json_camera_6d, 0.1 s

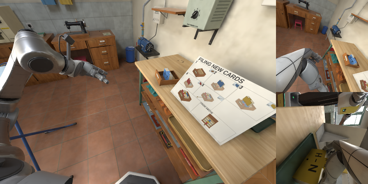R 704 101 561, -21 -4 98, -96 18 -20, 104, tips 8 -15 130, 25 120 132, 6 118 134, -11 109 132. L -155 -72 470, 78 38 50, 38 35 -86, 104, tips 9 10 133, 25 -112 135, 6 -113 135, -11 -113 131. Base. Camera 1314, 0 -72 -69
{"right": {"position": [0.704, 0.101, 0.561], "rotation": [0.163, 0.983, 0.080, -0.964, 0.176, -0.201], "gripper": 0.104, "thumb": [0.008, -0.015, 0.130], "index": [0.025, 0.120, 0.132], "middle": [0.006, 0.118, 0.134], "ring": [-0.011, 0.109, 0.132]}, "left": {"position": [-0.155, -0.072, 0.470], "rotation": [0.503, -0.855, -0.126, 0.380, 0.349, -0.857], "gripper": 0.104, "thumb": [0.009, 0.010, 0.133], "index": [0.025, -0.112, 0.135], "middle": [0.006, -0.113, 0.135], "ring": [-0.011, -0.113, 0.131]}, "base": [0.000, 0.000, 0.000]}

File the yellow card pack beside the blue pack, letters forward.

{"right": {"position": [0.704, 0.088, 0.551], "rotation": [0.169, 0.982, 0.082, -0.964, 0.182, -0.194], "gripper": 0.102, "thumb": [0.007, 0.014, 0.133], "index": [0.024, 0.097, 0.138], "middle": [0.006, 0.104, 0.136], "ring": [-0.011, 0.109, 0.132]}, "left": {"position": [-0.154, -0.072, 0.471], "rotation": [0.502, -0.856, -0.127, 0.379, 0.350, -0.857], "gripper": 0.104, "thumb": [0.009, 0.010, 0.133], "index": [0.025, -0.112, 0.135], "middle": [0.006, -0.113, 0.135], "ring": [-0.011, -0.113, 0.131]}, "base": [0.000, 0.000, 0.000]}
